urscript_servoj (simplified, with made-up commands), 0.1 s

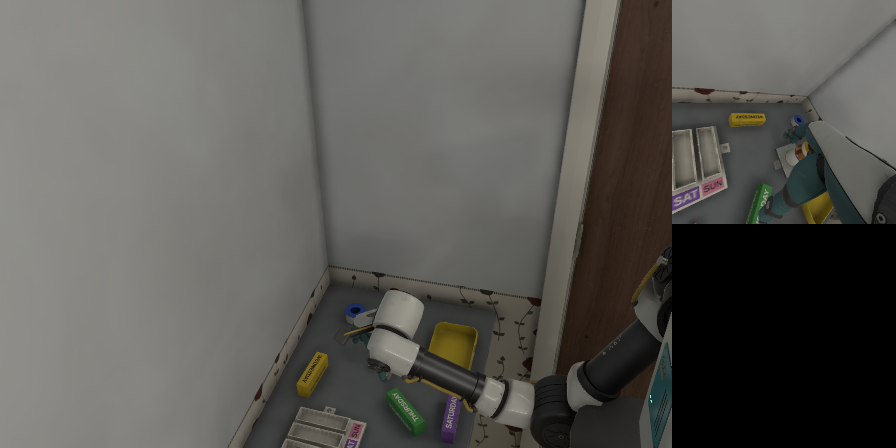R joints 21 -3 92 -31 -87 46, 514 -295 965, 0 0 -100, 63 -78 0, 96, tips 15 -12 123, 23 106 124, 6 106 125, -10 41 66, -21 39 60. Torso joints 453. Base. Camera 250 586 1932, 28 -77 -57, -95 -29 -7
servoj([0.3613, -0.0441, 1.6004, -0.5355, -1.5220, 0.8026])
rq_move(0)
set_thumb([0.015, -0.012, 0.123])
set_index([0.023, 0.106, 0.124])
set_middle([0.006, 0.106, 0.125])
set_ring([-0.010, 0.041, 0.066])
set_little([-0.021, 0.039, 0.060])
set_torso([0.453])
set_base([0.000, 0.000, 0.0000])

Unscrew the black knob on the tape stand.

servoj([0.3602, -0.0367, 1.6013, -0.5259, -1.5222, 0.8038])
set_middle([0.005, 0.106, 0.125])
set_little([-0.020, 0.038, 0.060])
set_base([0.000, -0.010, -0.0015])
